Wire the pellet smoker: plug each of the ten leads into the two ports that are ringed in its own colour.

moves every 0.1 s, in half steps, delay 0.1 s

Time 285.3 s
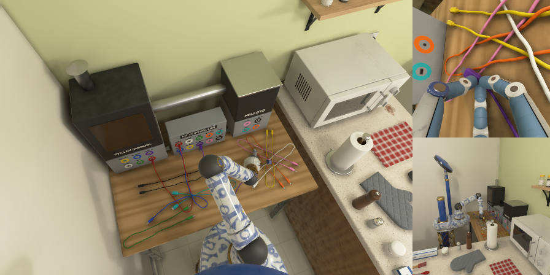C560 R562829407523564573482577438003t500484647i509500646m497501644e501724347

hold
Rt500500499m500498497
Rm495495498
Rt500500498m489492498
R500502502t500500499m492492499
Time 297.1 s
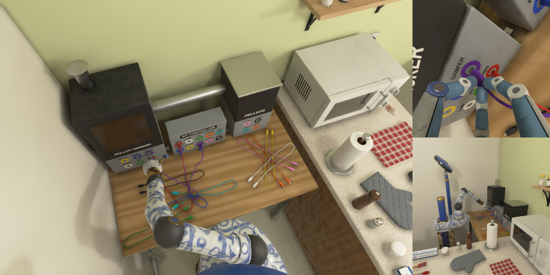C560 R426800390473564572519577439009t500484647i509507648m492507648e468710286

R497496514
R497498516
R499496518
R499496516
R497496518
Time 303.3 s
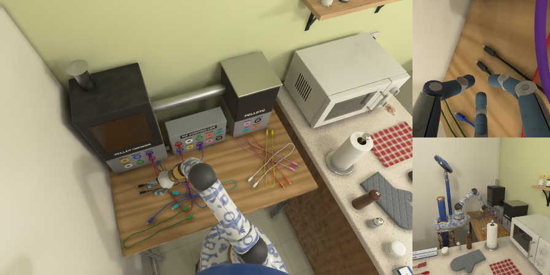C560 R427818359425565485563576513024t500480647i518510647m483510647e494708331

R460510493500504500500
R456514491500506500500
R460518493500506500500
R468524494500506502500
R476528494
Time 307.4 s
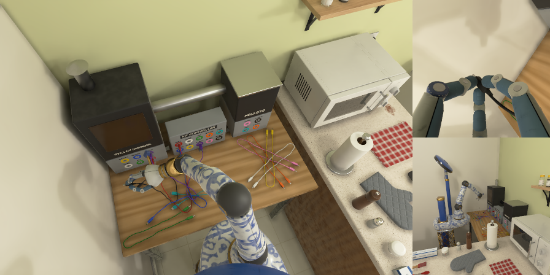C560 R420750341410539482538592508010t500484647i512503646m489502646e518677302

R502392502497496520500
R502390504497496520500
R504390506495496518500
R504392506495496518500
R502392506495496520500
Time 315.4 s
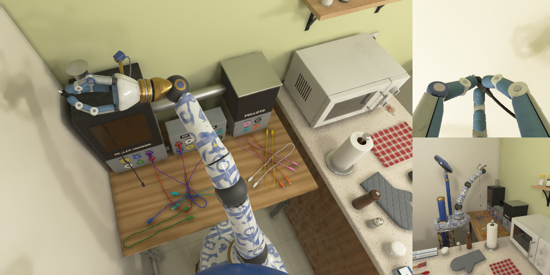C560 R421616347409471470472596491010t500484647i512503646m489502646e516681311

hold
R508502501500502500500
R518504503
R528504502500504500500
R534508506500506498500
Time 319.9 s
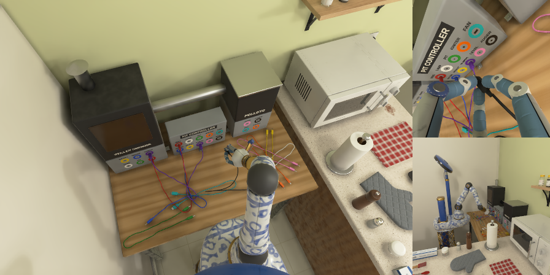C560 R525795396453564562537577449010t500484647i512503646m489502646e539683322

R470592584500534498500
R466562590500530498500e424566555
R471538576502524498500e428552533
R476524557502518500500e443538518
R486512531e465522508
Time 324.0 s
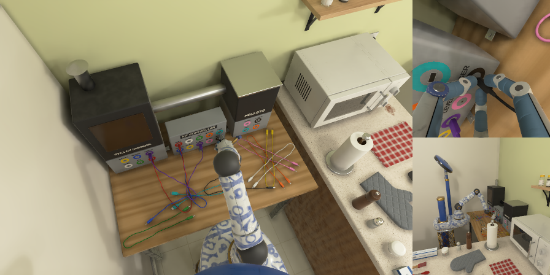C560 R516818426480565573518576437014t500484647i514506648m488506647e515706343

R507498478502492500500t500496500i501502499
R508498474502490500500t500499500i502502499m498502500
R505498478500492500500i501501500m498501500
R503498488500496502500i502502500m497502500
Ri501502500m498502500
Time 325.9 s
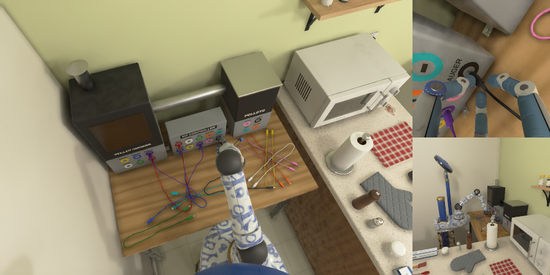C560 R518819422475564572521577439019t500482647i516509647m485509647e517707344

Ri488493494m511494494
Rt500502500i482491489m516492490
Rt500504500i482492489
Rt500505499
Rt500507497i483494490m517495490
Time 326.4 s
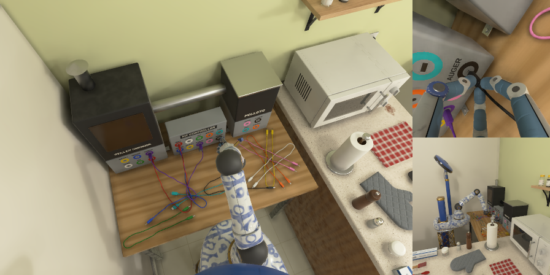C560 R518819422475564572521577439007t500483648i508502645m491502645e517707344

Rt500508496
Rt500509495
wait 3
R500498502
R500496504
R500496504
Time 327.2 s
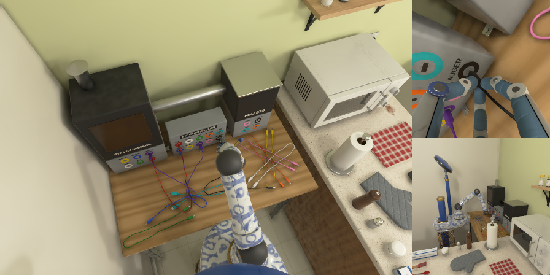C560 R518819422475564572521577439006t500485646i508503645m491503645e517707344

R498496506
R497496508
R495496510
R495498512
R493498512
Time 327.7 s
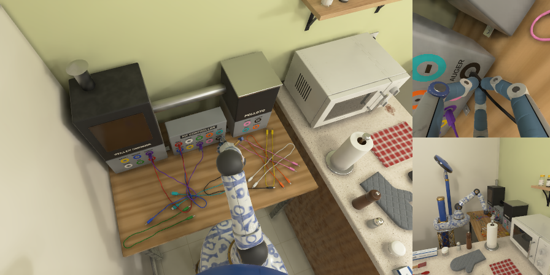C560 R518818422475564572521577439005t500487645i508503645m492504645e518706343

R493498516t500495503
R495498518t500493504
R495498518t500491505
R493498520t500496502
R489498521t500502499
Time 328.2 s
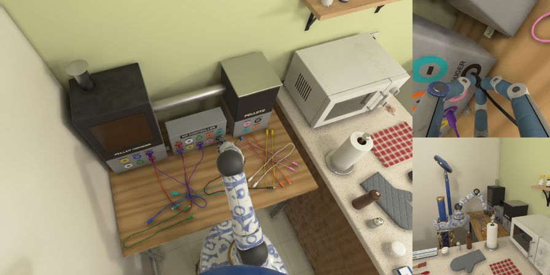C560 R518818423475565572521576439009t500481649i508504645m492504645e518706343

R487498521t500505497e504502504
R488498523
hold
hold
hold
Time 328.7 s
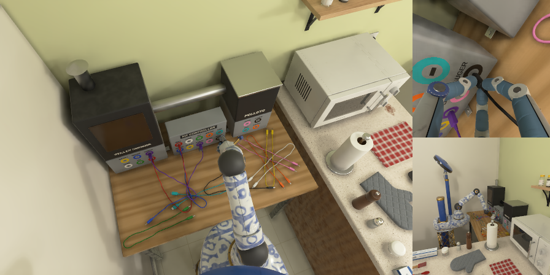C560 R517817423475565572521576438008t500484647i508506645m492507645e519705343

R488504523
R488506523
hold
R491502521
R491498519
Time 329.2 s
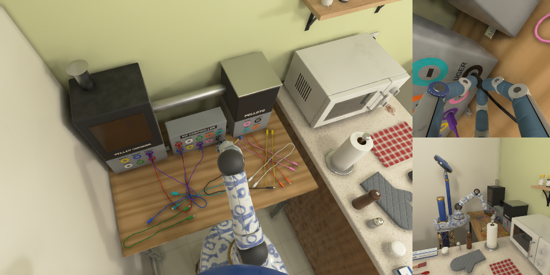C560 R517818424475565572521576438009t500484647i508506645m491507645e519706344

R489498519
hold
R491496521
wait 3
R495500508t500496500i510503501m491502501
R500502498i513504501m489503501
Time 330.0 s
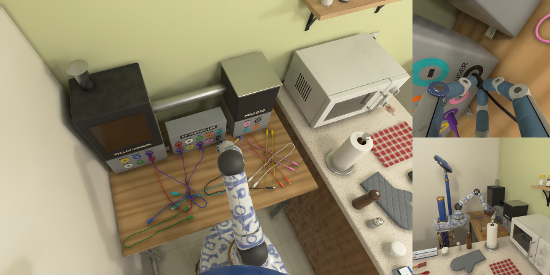C560 R517818424475565572521576438010t500484647i508507646m491508646e518706344

R502502496i514504501m488503501
R504502494i507502501m494502501
R502500496i500500501m500501500
R502498494i497499500m502500500
R503486488
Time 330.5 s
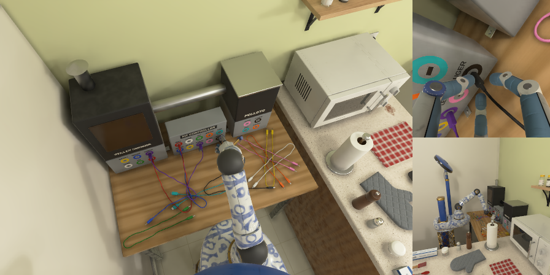C560 R517818423475564572521577439027t500480647i520511647m481511647e518706344

R503472478500498498500
R498458462500492498500i499500500
R487448449500484500500
R472448432500472500500
R459456421500464500500
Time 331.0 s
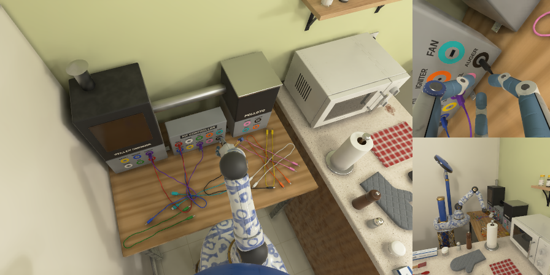C560 R516809414469564570526577441025t500480647i518510647m482510647e520698337

R447466414500462500500
R441478414498460500500
R437488414498458500500
R438496412498458502500
R438504412500460502500
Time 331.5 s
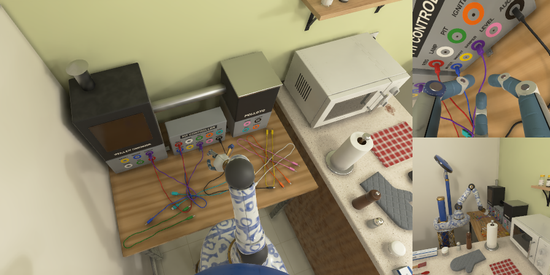C560 R501802391448565556545576454025t500480647i518510647m482510647e523688326

R438510412500460502500
R437516414498460500500
R437522414498458500500
R441528414500458500500
R443534416500460502500
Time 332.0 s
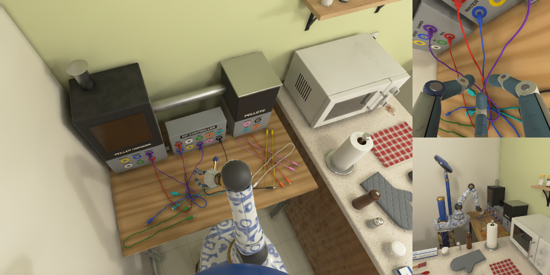C560 R484806367431565533558576473025t500480647i518510647m482510647e521687324

R451540429498464502500e458534525
R460544443498470500500e423546517
R470540464500480500500e408548504
R479532481e422544499
R491518491500498500500e456526497
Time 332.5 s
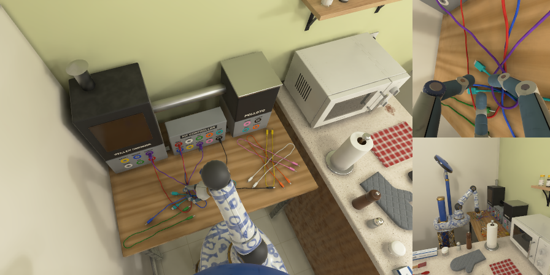C560 R473816352425564514563577488025t500480647i518510647m482510647e505697329

hold
R500500500
hold
R498500502t500502500i498499500m502499500
R486502503500498500500t500507497i492495496m508495496
R474504504500496500500t500501500i498499500m502499500
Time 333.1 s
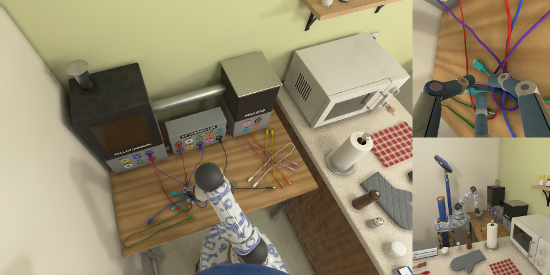C560 R472818351425564514563577488022t500482647i517510647m483510647e500700328

R465510508500496500500
R463514508500494500500
R465520508500494500500
R472526506500494500500
R480532505500496500500
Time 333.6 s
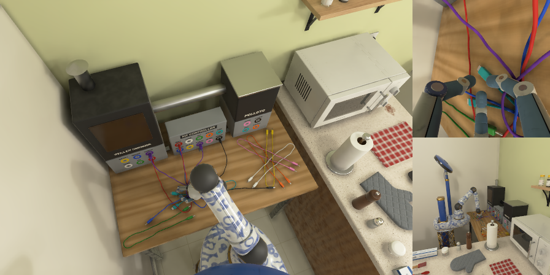C560 R463822353424564510564576492019t500482647i515509647m485509646e496703328

R486534503
R492530501500498500500
R496524500
hold
R498508500
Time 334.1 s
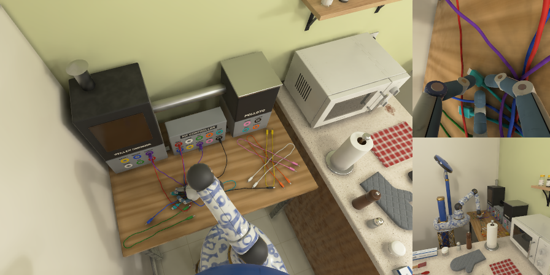C560 R460829354424564508564576493017t500482647i515505646m485505646e492710332

Ri501505501m499505501
Ri501506502m499506502
Ri501507502m499507502
R496506502i501508502m499508502
R494506502i501509502
R492508501i501509502m499509503
R492508501i502510502m499509503
Rm499510503
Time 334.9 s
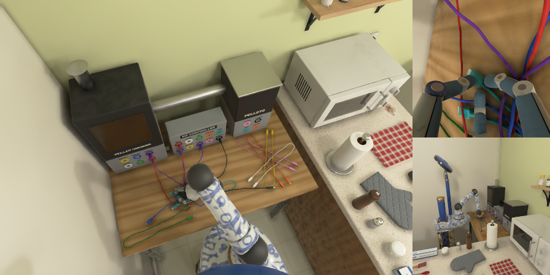C560 R460829354424564508564576493017t500482647i514506645m485506646e492710332

Ri502510503
Ri503511503m498511503
hold
Rt500503500i490495499m511496498
Ri481491494m520491492
Ri483492494m518493493
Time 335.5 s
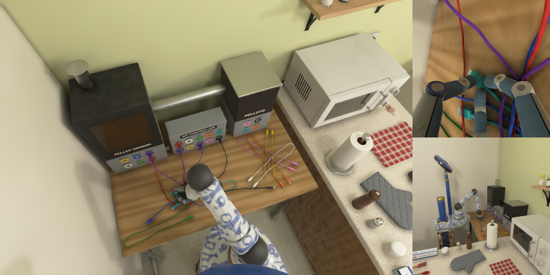C560 R459829354424565508564576493010t500483647i511504645m490504646e492710332

Ri489499497m512497496
Ri491501498
Ri490501498m510498496
Ri490500497m511497495
Rm512496495
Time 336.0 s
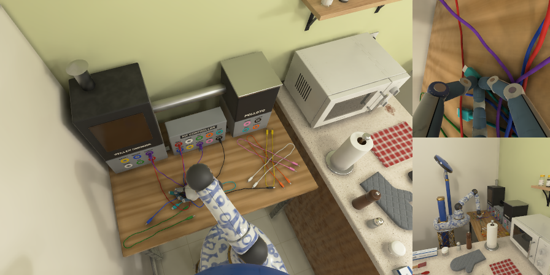C560 R459829354424565508564576493003t500485647i507500646m494499645e491711332

Ri490500498m512495494
Rm512495494
hold
hold
hold
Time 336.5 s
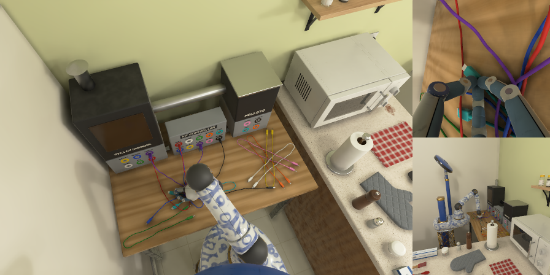C560 R459829354424565508564576493003t500484647i506498648m494497647e491711332

Ri513508500m485509502
Rm487508500
Ri513508500m487508500
Ri515510501m490506502
Ri517512503m495503503
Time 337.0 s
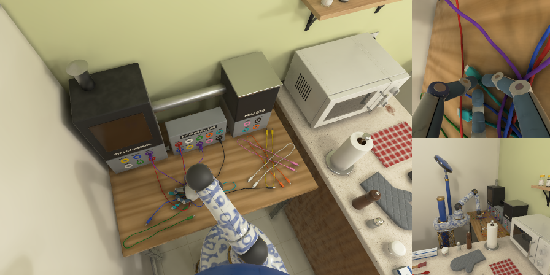C560 R459829354424564508564577493015t500485647i515502645m485502645e491711332

Ri515513506m498502503
Ri504510506m498503505
Ri492506504m499502503
Ri483504502
Ri480505500m499504500
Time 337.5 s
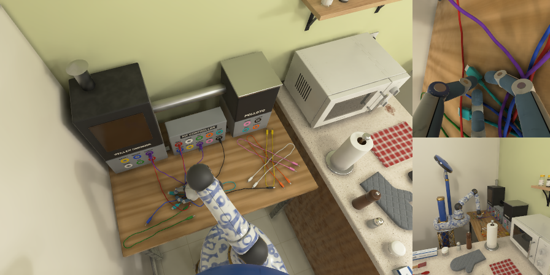C560 R459829354424564509564577493018t500485647i518503648m482502649e491711332

Ri484508500m500507500
Ri494510501m500509500
Ri508512503m500511501
Ri514508501m499512502
Ri512505499m503503499
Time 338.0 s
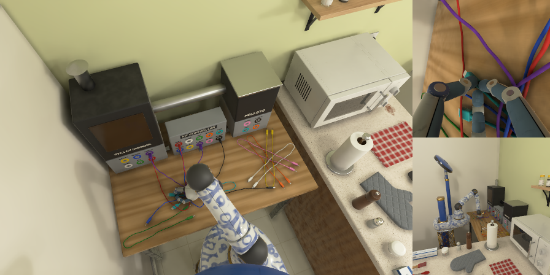C560 R459829354424564508564577493008t500485647i503503647m484503647e491711332

R502502502t500495500i516508500m498506500
R502496504i515509500m497507500
R502492504i513509502m497510501
R502494502i510508502m498509501
hold
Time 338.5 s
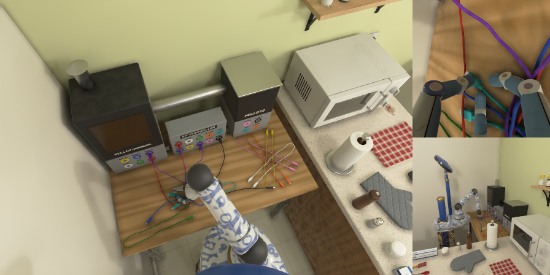C560 R459828354424564508564577493026t500480647i521510645m483509646e492710331

R502500500i503504502
Ri501503502
Ri500502502
Ri499502502
Ri498502501
R500502500t500502500i497501500m502499500
R498498498500496500500i494498500m502498501
R494496496500492500500t500507497i490495496m508494496
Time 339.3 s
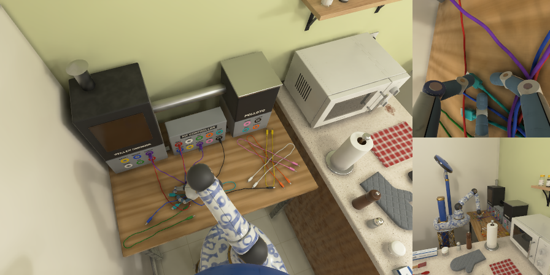C560 R459827354424564509564577493027t500480647i521511647m482512646e492709331

R492496495500490500500t500520490i475486485m523486485
R492498495500490500500t500499500i499500500m499500500
R494500496500488500500t500492504m492504505
R494504496500488500500
R496510498500492500500i504502502
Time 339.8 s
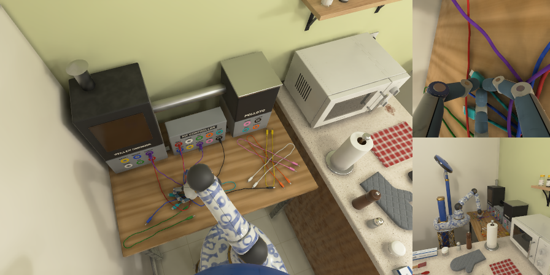C560 R457827353424565502565576499011t500485645i511507644m489507644e492709331

R496512498500496500500
R498512498
R498512500
R498510500i501503501m498503501
Ri501505502m498505502
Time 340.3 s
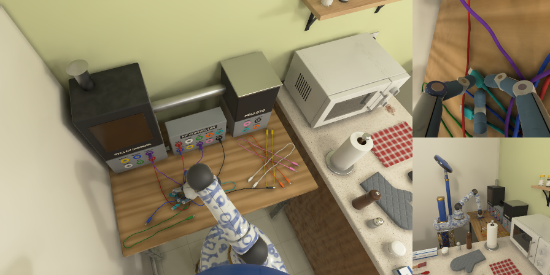C560 R457829353424565499564576501017t500482647i515505645m486505645e491711332

Ri501506502m498507502
Ri502507503
Ri502508503m497508503
Rt500503499i481494494m518494494
Rt500503500i479496494m520494494
Ri478497493
Ri476496488
Ri473496484m513498494
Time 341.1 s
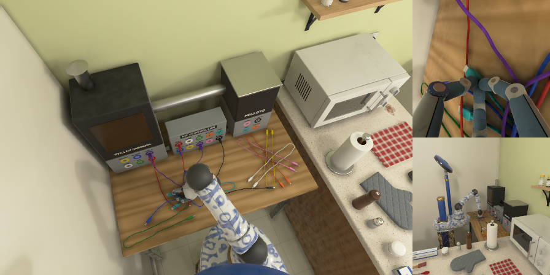C560 R457829353424565499565576501003t500485647i506501645m493500645e491712332

Ri473496480
hold
hold
hold
Ri499500495
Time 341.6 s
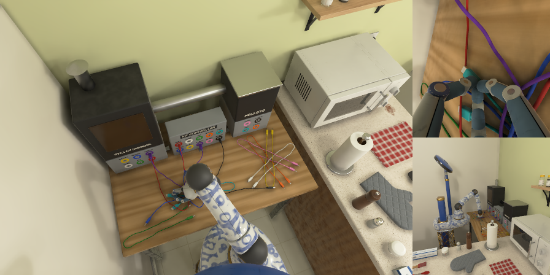C560 R457830353424565499565576501002t500485647i501500644m490498646e491712333

Ri501501496
Rt500500499i502501495
Ri495499493
Rt500501499i488497492
Rt500501499i480495491
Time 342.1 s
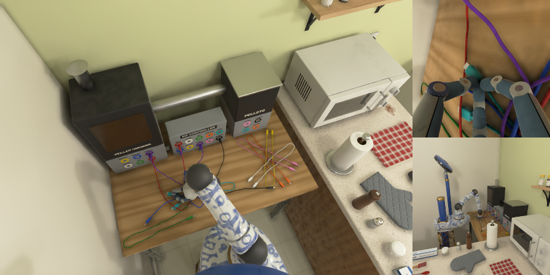C560 R456830352424565499565576501003t500484646i509503642m496499644e491712333

Rt500498501i507507506m493509502
Rt500495501i512510506m484514503
R500498500i516511506m483516502
R500498502i516512505m484515502
R500498500i514512504m487514502
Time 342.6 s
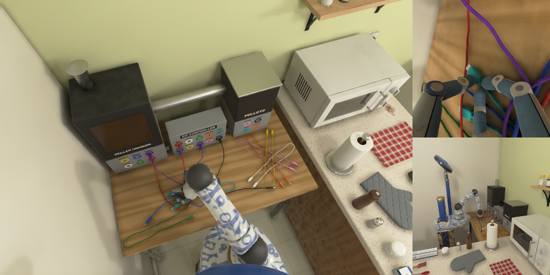C560 R456829353423564499564577501015t500480647i512505645m487505644e491711332

R500500500m490512503
R500500500i509510503m492511503
hold
Ri505509503m495509504
Rm496508504
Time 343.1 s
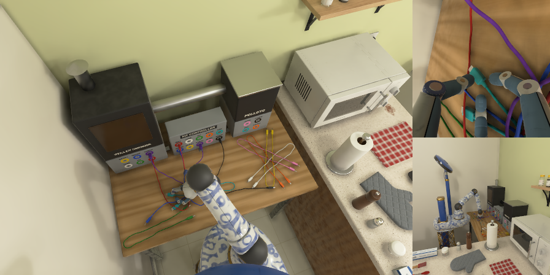C560 R456827353423564499564577501029t500480647i521511647m479512645e492710332

Ri503508503
Rt500503500i499503501m497504502
R498504498i495499500m503499501
R494500498500504500500i495499499m504498500
R492496497500506500500m505498500
R492496497500506500500
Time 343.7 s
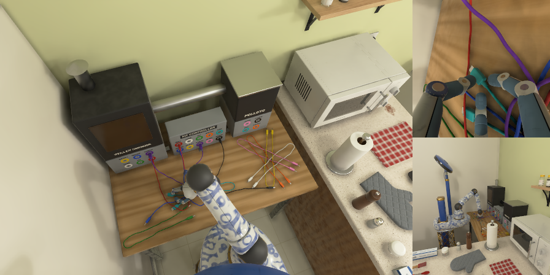C560 R456827353424565500565576500023t500482647i517510647m482510647e492710331

R494498498500508500500
R494502500500508500500i499499500
R496506500500506500500
R496510500
R498512498
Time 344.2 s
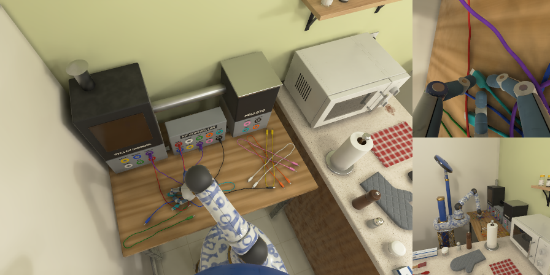C560 R454828353424565504565576496020t500482647i516508647m485509646e491709330

R498512500i500501500
R498510500m499503501
Ri500505501
Rm499506502
Ri500507501m499507502
Rt500502499i487497498m512497498
Ri482496497m518496497
